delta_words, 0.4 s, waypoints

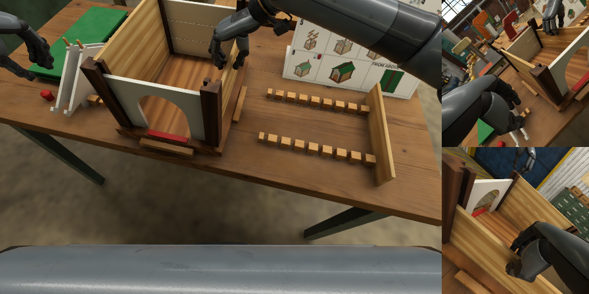R 20 378 473, -3 100 1, -99 -3 16, 23, tips 17 27 124, 25 67 125, 6 66 124, -14 66 121. L -381 298 361, 0 100 0, -42 0 -91, 22, tips 17 -27 124, 25 -66 125, 6 -66 124, -14 -66 121. Base. Head 0 60. Camera 539, 0 87 50, 100 0 0

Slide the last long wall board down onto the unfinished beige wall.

R right 7 up 65 near 3 close 1t500500500i500500500m500500500r500499500 L right 0t500500500i500500500m500500500r500500500 B500500500
